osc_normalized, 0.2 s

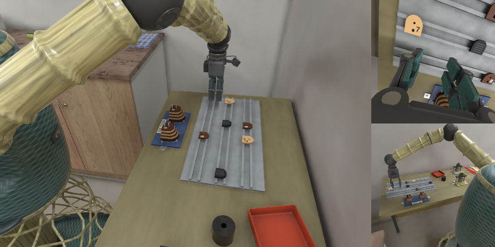R 718 267 84, 0 -1 -100, -29 -96 1, 48. Base. Camera 535 -573 591, 5 79 -61, 99 -10 -4

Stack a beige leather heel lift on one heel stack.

[0.211, 0.146, -0.062, 0.000, 0.000, 0.000, 0.14, 0.000, 0.000, 0.000]
